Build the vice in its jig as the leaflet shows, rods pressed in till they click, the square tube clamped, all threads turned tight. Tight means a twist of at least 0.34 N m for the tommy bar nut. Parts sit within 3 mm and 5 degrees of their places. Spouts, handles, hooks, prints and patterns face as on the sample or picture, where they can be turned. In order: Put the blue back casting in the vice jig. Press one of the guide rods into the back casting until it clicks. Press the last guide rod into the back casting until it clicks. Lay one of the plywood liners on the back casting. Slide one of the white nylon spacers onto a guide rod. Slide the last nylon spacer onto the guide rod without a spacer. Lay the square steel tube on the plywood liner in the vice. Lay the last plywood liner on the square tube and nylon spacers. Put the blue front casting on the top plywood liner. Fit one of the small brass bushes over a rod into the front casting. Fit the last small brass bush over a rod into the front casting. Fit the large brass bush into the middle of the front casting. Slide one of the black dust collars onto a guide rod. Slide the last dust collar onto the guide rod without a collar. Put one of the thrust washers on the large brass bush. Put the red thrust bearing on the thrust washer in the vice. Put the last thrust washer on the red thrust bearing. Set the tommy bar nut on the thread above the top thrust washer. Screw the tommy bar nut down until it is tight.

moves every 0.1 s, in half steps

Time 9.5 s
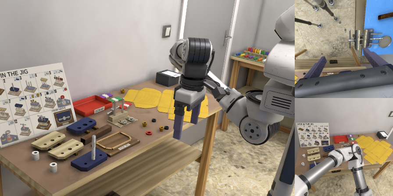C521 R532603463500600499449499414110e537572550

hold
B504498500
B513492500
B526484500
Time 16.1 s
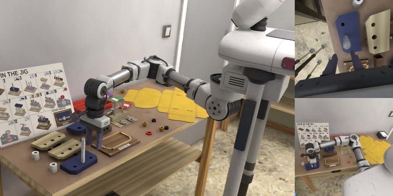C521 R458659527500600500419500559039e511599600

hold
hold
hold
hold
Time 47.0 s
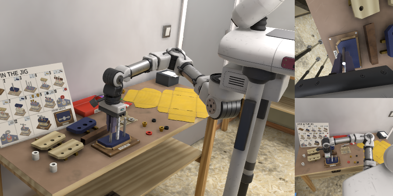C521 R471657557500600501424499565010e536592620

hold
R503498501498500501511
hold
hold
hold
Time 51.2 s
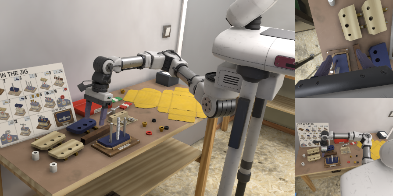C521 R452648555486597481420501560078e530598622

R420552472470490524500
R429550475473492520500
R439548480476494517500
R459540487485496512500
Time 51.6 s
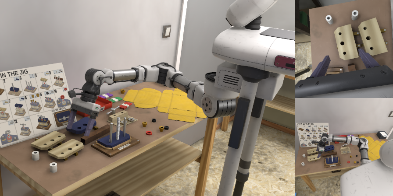C521 R437659550475589462416500555085e526614622

R478530493492496507500
R492514496
R497506499499500503500
hold
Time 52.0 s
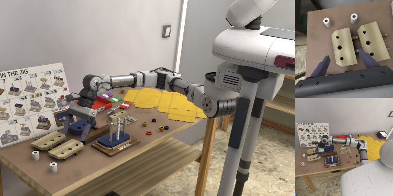C521 R434663549473587458415499553085e526618621

hold
R503510501
R503522501
R501536502
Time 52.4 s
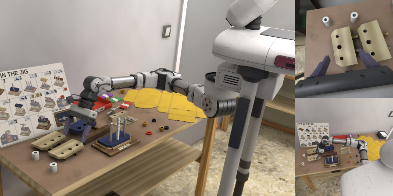C521 R434665549473587458416499554085e526619622

R500540500
R500536500
R500526500
R500514500
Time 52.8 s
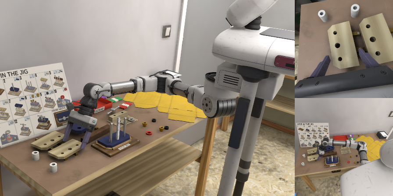C521 R434673549473587458416499554085e527623621

hold
hold
R501498502500500500460
R501498502500500500460
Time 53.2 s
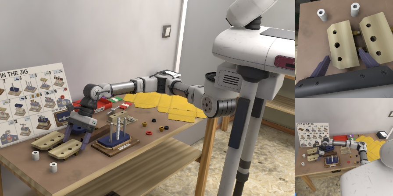C521 R434673549473587458416499554085e527623621

R500500500500500500460
R500500500500500500460
R500500500500500500490
R500500500500500500490
R500500500500500500490
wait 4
R500486500
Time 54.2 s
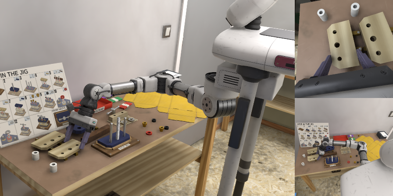C521 R434673549473587458416499554072e527623622

R500470500
R503448503500502500500
R508432505
R519416512
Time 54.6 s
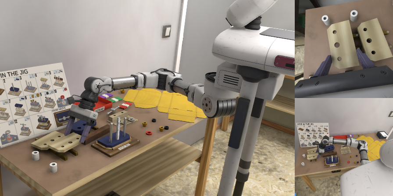C521 R435666549472587458416499554072e527618622

R531410516500502500500
R548414525500504500500
R560424531500504500500
R571440538499506498500
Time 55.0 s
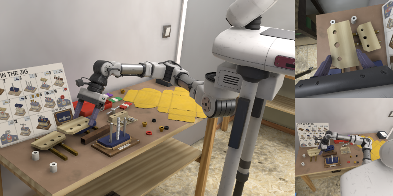C521 R442648554471587459417499556072e536610627

R582454543499506498500
R587470545499508498500
R590480548500508500500
R590486548500508500500
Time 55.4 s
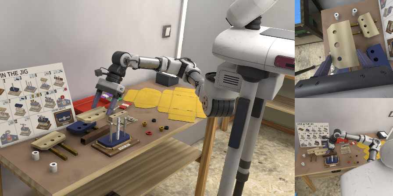C521 R461638564469587461421499561072e554607633

R587490547500508500500
R579496541499506498500
R565504534497504499500
R542512523
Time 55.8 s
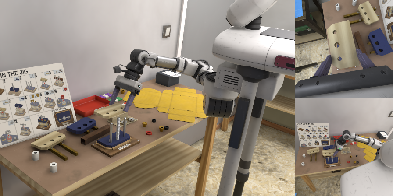C521 R478637572467586462424499565072e574609636

R524516513500502500500
R510512505
hold
hold
hold
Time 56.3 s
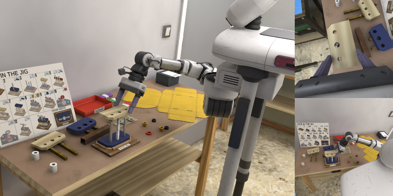C521 R481640574467587462424499565072e578611636

R498502501
R498508501
R500512500
R500512500
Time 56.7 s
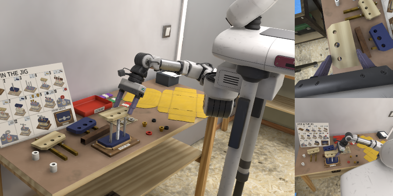C521 R481641574467586462424499565072e578612636

R501510502
R501510502500498500500
R500512500e500514500
R500512500e500514500
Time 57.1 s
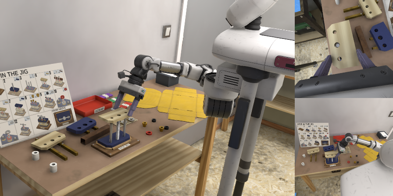C521 R481644574467587462424499565072e579614636

R500512500
R500510500
R500512500
R500512500
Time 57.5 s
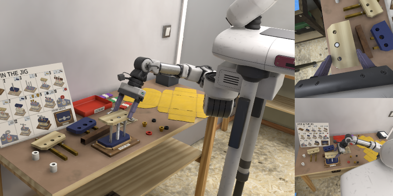C521 R481646574467587462424499565072e579616636

R500512500
R500508500
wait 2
R500500500
hold
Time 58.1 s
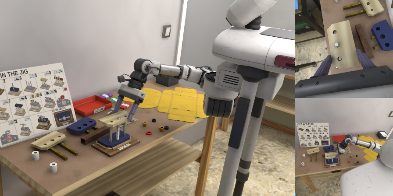C521 R481648574467587462424499565072e579616636

R500508500
R500524500
R500542500
R500556500
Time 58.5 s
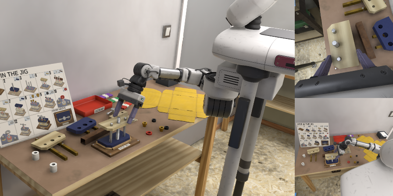C521 R481654574467587462424499565072e580619636

R500562500
R500562500
R502552499
R502538499
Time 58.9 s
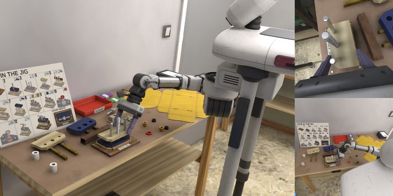C521 R481666574467587462424499565072e581625635

R500526500
R501520502
R501514502
R500506500
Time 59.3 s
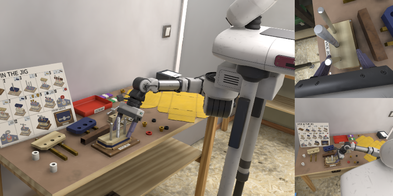C521 R481669574467587462424499565072e582627635

hold
hold
R500500500
hold
hold
hold
R500500500500500500511
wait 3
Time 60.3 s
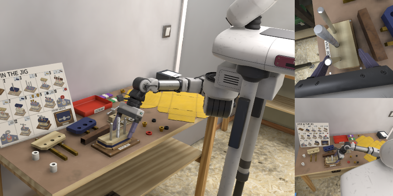C521 R481669574467587462424499565083e582627635

hold
hold
R500486500
R500470500
R500444500
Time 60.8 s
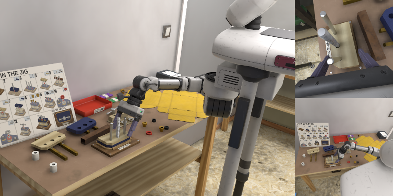C521 R481666574467587462424499565083e581626635

R497426497500500500460
R486416484503500497460
R471420468506500494460
R451446448510500492500
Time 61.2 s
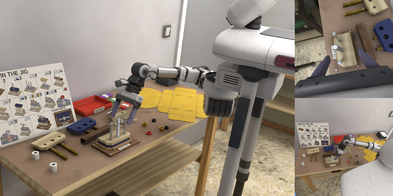C521 R478650571469588464424500565078e574615636

R437476432512500491461
R431500423513500489500
R431512423515500488500
R431514423515500488500
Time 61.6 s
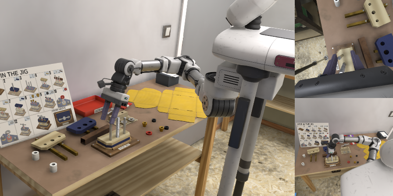C521 R465647556477593472424500564039e547602631

R426520420513502489500
R429516422513502489500
R431512423514500491500
R430512423516500490500
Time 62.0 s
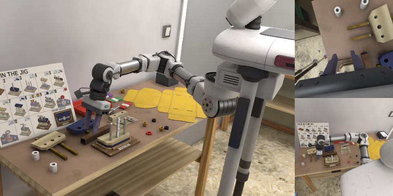C521 R450651540485597482424500565039e521596616

R430514423515500488500
R430514423513500489500
R430514423514500491500
R431518423514500491500
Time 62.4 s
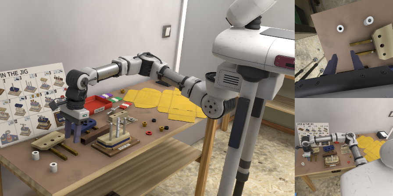C521 R435654524493599492424500565039e501595594

R435526428514500491500
R450544444510500492500
R465556464507500495500
R481552483
